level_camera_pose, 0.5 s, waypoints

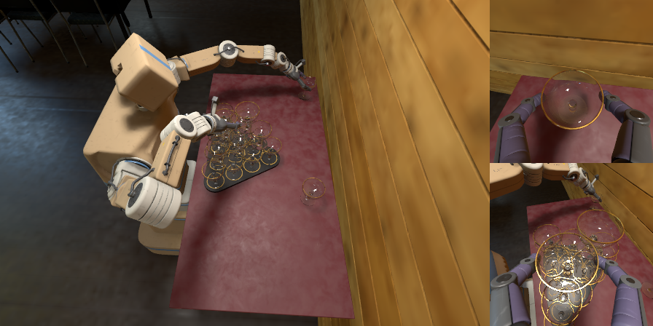R -69 684 639, 30 64 71, 92 0 -39, 85, tips 0 -57 146, 0 44 147. L 347 911 1138, 76 64 9, 12 0 -99, 85, tips 0 53 146, 0 -50 146. Base. Camera 1009, 0 84 55, 100 0 0
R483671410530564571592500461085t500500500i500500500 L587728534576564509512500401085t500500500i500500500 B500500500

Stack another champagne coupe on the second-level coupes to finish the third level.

R483671410530564571592500461100t500490500i500513500 L587727534576564509512500401070t500485500i500520499
